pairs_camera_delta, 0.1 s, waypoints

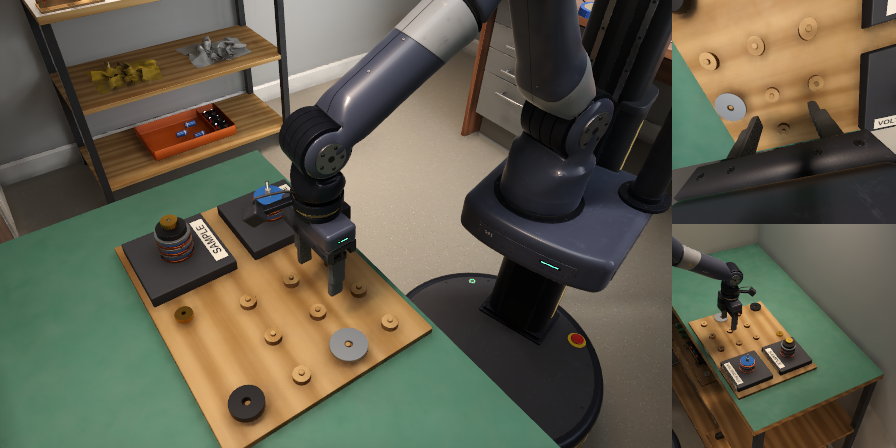R -24 68 768, 0 73 68, -59 -55 59, 68. Base. Camera 656, 1 -74 -68

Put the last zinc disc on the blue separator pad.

position x=+21 y=+39 z=-23 rotation rx=-0.2 ry=+0.1 rz=+0.1 | base forward=+0 left=+0 turn_left=+0.0
